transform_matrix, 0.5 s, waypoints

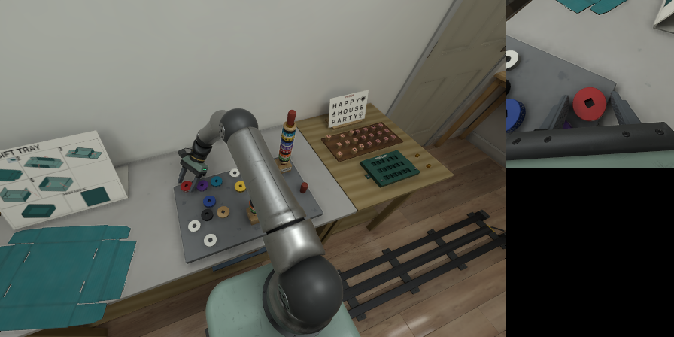R 587 226 40, -37 59 -72, 84 54 1, 64. Base. Head -19 52. Camera 3 125 818, 58 -20 -79, -33 -94 0
matrix: -0.389 0.843 -0.372 0.587 0.603 0.538 0.589 0.226 0.696 0.005 -0.718 0.040; gripper: 0.064
base: 0.000 0.000 0.000
head: -0.336 0.909

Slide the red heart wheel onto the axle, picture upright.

matrix: -0.391 0.840 -0.375 0.584 0.604 0.542 0.584 0.224 0.695 0.002 -0.719 0.058; gripper: 0.040
head: -0.339 0.908
